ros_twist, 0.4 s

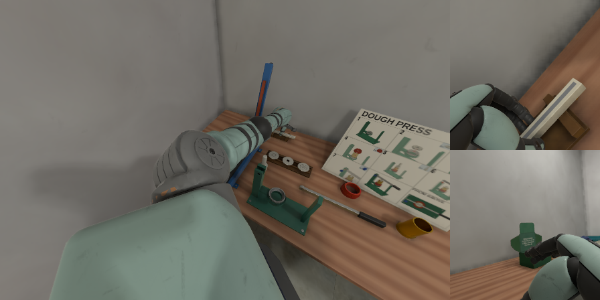R 430 -348 192, 64 60 -47, 76 -48 43, 81, tips 13 -10 103, 18 89 104, 3 90 105. L 582 591 29, -3 3 -100, -82 -57 0, 17, tips 13 -24 105, 18 -54 105, 3 -53 105. Base. Head 68 46. Camera 60 75 643, 20 64 -74, 93 -37 -7

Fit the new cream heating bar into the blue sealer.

right_twist: {linear: {x: 0.000, y: 0.000, z: 0.000}, angular: {x: 0.00, y: 0.00, z: 0.00}}
right_gripper: {position: 0.081}
right_thumb: {thumb_x: 0.000, thumb_y: 0.000, thumb_z: 0.000}
right_index: {index_x: 0.000, index_y: 0.000, index_z: 0.000}
right_middle: {middle_x: 0.000, middle_y: 0.000, middle_z: 0.000}
left_twist: {linear: {x: 0.000, y: 0.000, z: 0.000}, angular: {x: 0.00, y: 0.00, z: 0.00}}
left_gripper: {position: 0.000}
left_thumb: {thumb_x: 0.000, thumb_y: -0.005, thumb_z: -0.001}
left_index: {index_x: 0.000, index_y: 0.012, index_z: 0.000}
left_middle: {middle_x: 0.000, middle_y: 0.005, middle_z: -0.001}
cmd_vel: {linear: {x: 0.000, y: 0.000}, angular: {z: 0.000}}
head: {pan: 0.00, tilt: 0.00}
